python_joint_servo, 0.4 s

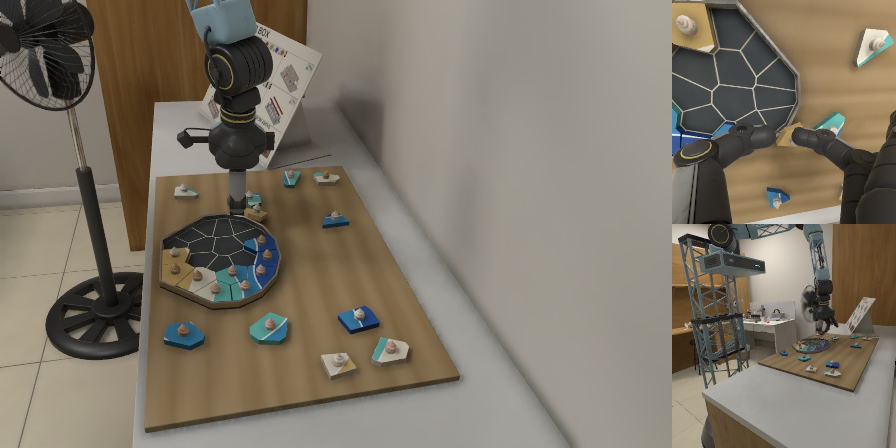R joints -41 72 -21 105 90 28 -135, 582 262 75, -3 15 -99, 16 98 14, 17, tips 0 -22 158, 30 124 157, 0 19 160, -30 122 159. Torso joints 873. Base. Camera 441 -645 615, 30 78 -54, 94 -32 6
arm.servo_j([-0.710, 1.258, -0.363, 1.833, 1.568, 0.484, -2.359])
arm.gripper.move(0.017)
arm.move_thumb(0.000, -0.022, 0.158)
arm.move_index(0.030, 0.124, 0.157)
arm.move_middle(0.000, 0.019, 0.160)
arm.move_ring(-0.030, 0.122, 0.159)
torso.move(0.873)
base.move(0.000, 0.000, 0.000)

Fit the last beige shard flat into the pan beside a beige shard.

arm.servo_j([-0.707, 1.318, -0.426, 1.654, 1.197, 0.691, -2.694])
arm.move_thumb(0.000, -0.021, 0.158)
arm.move_index(0.030, 0.124, 0.158)
arm.move_ring(-0.030, 0.126, 0.156)
